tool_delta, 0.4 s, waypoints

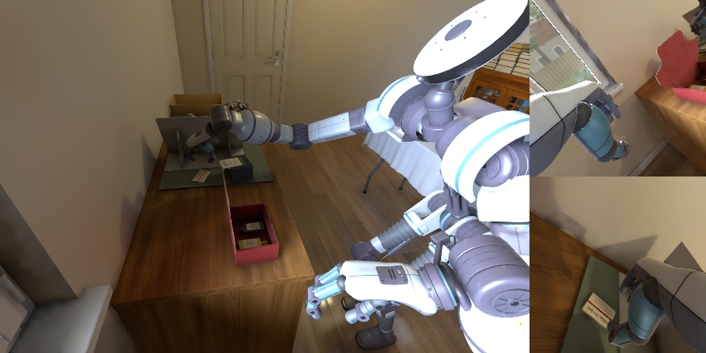R -270 604 1008, 3 98 22, -99 0 15, 40, tips 20 17 146, 22 100 148, 8 54 93. L 152 472 255, -32 95 2, 94 32 -12, 52, tips 21 -22 153, 30 -94 154, 6 -94 154. Base. Camera 726, 2 56 83, 100 -4 0

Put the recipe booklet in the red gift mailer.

R504516584502500508502t501498500i500499499m500500500 L500500500500500500501t500500499i500500500 B500500500
